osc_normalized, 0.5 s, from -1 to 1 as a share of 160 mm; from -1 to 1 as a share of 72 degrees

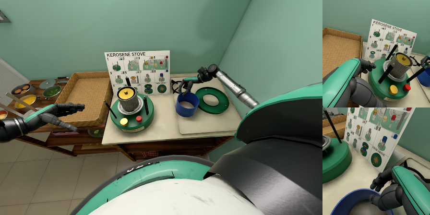R 483 -323 103, -28 52 -81, 95 29 -14, 11, tips 15 34 125, 24 59 126, 6 60 126, -10 40 66, -21 39 60. L 401 218 242, -15 -79 -59, -99 11 10, 96, tips 15 12 123, 21 -106 124, 4 -106 125, -13 -107 122, -28 -104 102. Base. Head -20 54. Camera 77 -25 628, 54 -20 -82, -34 -94 1

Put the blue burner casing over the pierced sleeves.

[0.000, 0.000, 0.000, 0.000, 0.000, 0.000, 1.00, 0.001, 0.042, 0.000, 0.002, -0.013, -0.002, 0.000, -0.045, 0.001, 0.000, 0.000, 0.000, 0.000, 0.000, 0.000, 0.000, 0.000, 0.000, 0.000, 0.000, 0.000, -1.00, 0.000, 0.000, 0.000, 0.000, 0.000, 0.000, 0.000, 0.000, 0.000, 0.000, 0.000, 0.000, 0.000, 0.000, 0.000, 0.000, 0.000, 0.000, 0.000, 0.000]
